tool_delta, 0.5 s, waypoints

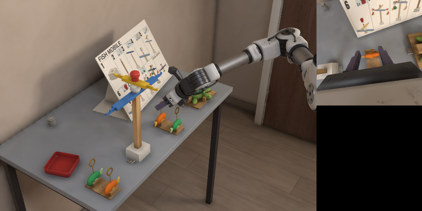R 14 934 1372, -57 72 39, 54 -2 84, 52. Base. Camera 1040, 0 57 82, 100 0 0

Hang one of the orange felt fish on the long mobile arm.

R499500509500499501500 B500500500
